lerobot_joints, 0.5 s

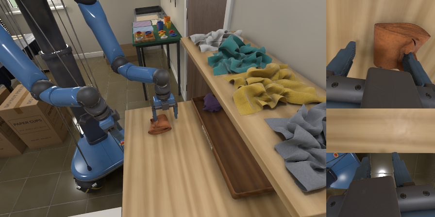R joints -24 27 81 11 -97 -45, 561 50 104, 8 25 -97, 95 -31 0, 44. L joints 10 21 82 2 -100 -35, 569 292 53, 6 -3 -100, -44 -90 0, 94. Torso joints 682. Base. Camera 1118 -66 668, -64 41 -65, 59 80 -8
{"right_j1.pos": -24.3, "right_j2.pos": 26.6, "right_j3.pos": 81.0, "right_j4.pos": 11.5, "right_j5.pos": -97.4, "right_j6.pos": -45.3, "right_grip.pos": 47, "left_j1.pos": 9.9, "left_j2.pos": 21.0, "left_j3.pos": 82.0, "left_j4.pos": 2.2, "left_j5.pos": -99.8, "left_j6.pos": -35.4, "left_grip.pos": 100, "t1.pos": 682.2, "forward.pos": 0.0, "left.pos": 0.0, "turn_left.pos": 0.0}

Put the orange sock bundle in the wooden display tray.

{"right_j1.pos": -24.3, "right_j2.pos": 26.6, "right_j3.pos": 81.0, "right_j4.pos": 11.5, "right_j5.pos": -97.4, "right_j6.pos": -45.3, "right_grip.pos": 47, "left_j1.pos": 7.5, "left_j2.pos": 18.3, "left_j3.pos": 85.5, "left_j4.pos": 2.2, "left_j5.pos": -100.5, "left_j6.pos": -33.1, "left_grip.pos": 100, "t1.pos": 682.2, "forward.pos": 0.0, "left.pos": 0.0, "turn_left.pos": 0.0}
